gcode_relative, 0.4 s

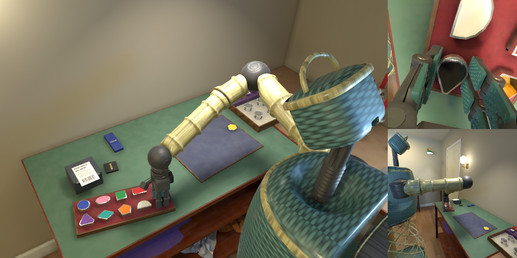R 590 55 48, 0 0 -100, 93 -36 0, 37. Camera -117 576 1156, 55 -53 -65, -67 -75 4

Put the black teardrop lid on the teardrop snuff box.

G91 G1 X-0.3 Y0.2 Z4.9 A0.2 B0.3 C0.0 S52.3
